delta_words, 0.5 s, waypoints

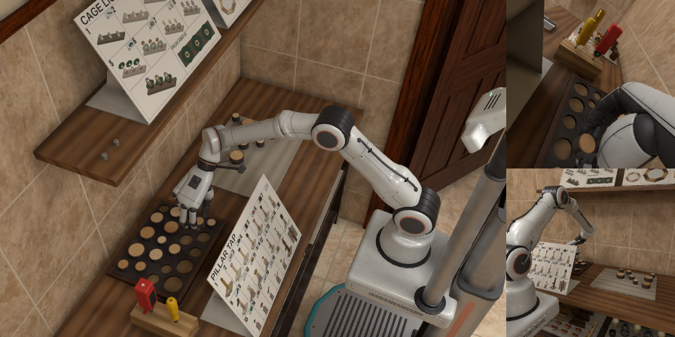R -173 1426 1061, -2 100 -3, -56 -4 -83, 30, tips 21 40 176, 34 91 178, 9 91 178, -15 60 80, -31 59 72. Base. Camera 1523, 1 74 67, 100 -1 0

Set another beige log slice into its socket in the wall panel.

R left 13 down 24 near 76 ccw 11 close 15t501511497i499493498m500494498r500500500l501500500 B500500500
